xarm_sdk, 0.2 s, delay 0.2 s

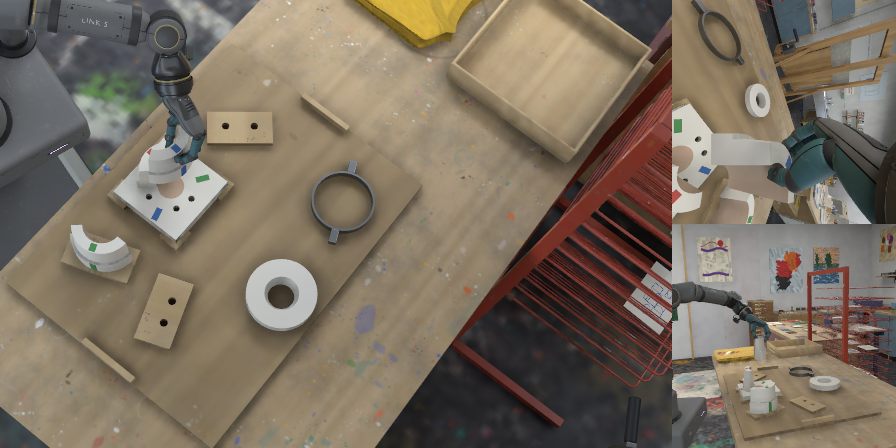R 403 254 247, 9 -50 -86, 98 18 0, 16, tips 11 26 104, 17 55 105, 3 54 105. Base. Camera 1016 -78 1847, -20 28 -94, 58 80 12
arm.set_servo_cartesian([402.9, 253.9, 247.1, 179.9, 30.6, 100.1])
arm.set_gripper_position(170)
arm.move_thumb(11.4, 25.6, 103.7)
arm.move_index(16.7, 54.5, 104.8)
arm.move_middle(2.9, 54.2, 104.7)
base.move(0.0, 0.0, 0.0)

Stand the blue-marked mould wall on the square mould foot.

arm.set_servo_cartesian([411.9, 228.2, 243.2, 179.7, 30.6, 78.6])
arm.set_gripper_position(10)
arm.move_thumb(13.9, 51.6, 92.7)
arm.move_index(16.6, 36.6, 97.8)
arm.move_middle(3.7, 46.2, 101.3)
base.move(-0.2, 0.1, 0.0)
